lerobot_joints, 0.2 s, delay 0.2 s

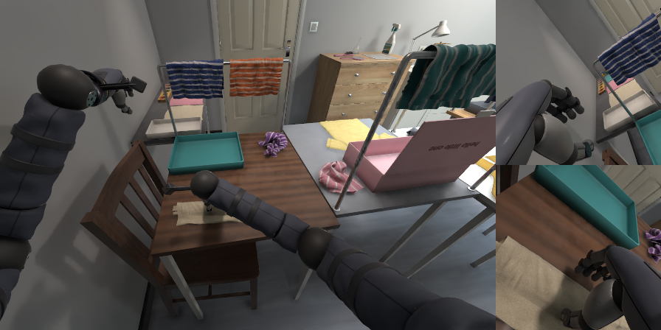R joints 49 0 -56 80 8 -88 57, 600 49 811, 0 0 -100, 100 -6 0, 58, tips 15 14 124, 21 85 126, 4 89 125, -13 89 122, -28 91 109. L joints 67 31 -32 96 19 -78 35, 711 235 1151, 57 5 -82, -81 -7 -58, 39, tips 15 -20 124, 21 -74 125, 4 -74 125, -13 -75 122, -28 -76 110. Torso joints 636. Base. Head -9 40. Camera 135 -13 1358, 76 -12 -64, -16 -99 0
{"right_j1.pos": 48.8, "right_j2.pos": -0.1, "right_j3.pos": -55.5, "right_j4.pos": 79.6, "right_j5.pos": 8.4, "right_j6.pos": -88.2, "right_j7.pos": 57.2, "right_grip.pos": 61, "right_thumb_x.pos": 15.4, "right_thumb_y.pos": 13.8, "right_thumb_z.pos": 124.4, "right_index_x.pos": 21.1, "right_index_y.pos": 85.2, "right_index_z.pos": 125.6, "right_middle_x.pos": 4.2, "right_middle_y.pos": 89.0, "right_middle_z.pos": 125.1, "right_ring_x.pos": -12.8, "right_ring_y.pos": 88.9, "right_ring_z.pos": 121.7, "right_little_x.pos": -27.6, "right_little_y.pos": 91.0, "right_little_z.pos": 108.6, "left_j1.pos": 66.8, "left_j2.pos": 30.6, "left_j3.pos": -32.3, "left_j4.pos": 96.3, "left_j5.pos": 19.2, "left_j6.pos": -77.7, "left_j7.pos": 34.5, "left_grip.pos": 41, "left_thumb_x.pos": 14.6, "left_thumb_y.pos": -19.8, "left_thumb_z.pos": 124.0, "left_index_x.pos": 21.2, "left_index_y.pos": -74.2, "left_index_z.pos": 125.1, "left_middle_x.pos": 3.9, "left_middle_y.pos": -74.2, "left_middle_z.pos": 125.2, "left_ring_x.pos": -12.7, "left_ring_y.pos": -74.7, "left_ring_z.pos": 121.6, "left_little_x.pos": -27.6, "left_little_y.pos": -76.2, "left_little_z.pos": 109.5, "t1.pos": 636.1, "forward.pos": 0.0, "left.pos": 0.0, "turn_left.pos": 0.0, "pan.pos": -9.0, "tilt.pos": 39.6}

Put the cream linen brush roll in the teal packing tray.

{"right_j1.pos": 47.7, "right_j2.pos": 0.0, "right_j3.pos": -56.0, "right_j4.pos": 78.6, "right_j5.pos": 7.5, "right_j6.pos": -86.3, "right_j7.pos": 57.6, "right_grip.pos": 70, "right_thumb_x.pos": 15.1, "right_thumb_y.pos": 5.7, "right_thumb_z.pos": 124.4, "right_index_x.pos": 21.1, "right_index_y.pos": 88.2, "right_index_z.pos": 125.6, "right_middle_x.pos": 4.2, "right_middle_y.pos": 88.1, "right_middle_z.pos": 125.1, "right_ring_x.pos": -12.8, "right_ring_y.pos": 88.6, "right_ring_z.pos": 121.7, "right_little_x.pos": -27.6, "right_little_y.pos": 90.9, "right_little_z.pos": 108.7, "left_j1.pos": 66.8, "left_j2.pos": 30.6, "left_j3.pos": -32.3, "left_j4.pos": 96.3, "left_j5.pos": 19.2, "left_j6.pos": -77.7, "left_j7.pos": 34.5, "left_grip.pos": 41, "left_thumb_x.pos": 14.8, "left_thumb_y.pos": -20.3, "left_thumb_z.pos": 124.1, "left_index_x.pos": 21.1, "left_index_y.pos": -73.5, "left_index_z.pos": 125.1, "left_middle_x.pos": 4.0, "left_middle_y.pos": -73.7, "left_middle_z.pos": 125.1, "left_ring_x.pos": -12.7, "left_ring_y.pos": -74.3, "left_ring_z.pos": 121.6, "left_little_x.pos": -27.5, "left_little_y.pos": -76.1, "left_little_z.pos": 109.5, "t1.pos": 636.2, "forward.pos": 0.0, "left.pos": 0.0, "turn_left.pos": 0.0, "pan.pos": -9.0, "tilt.pos": 39.6}
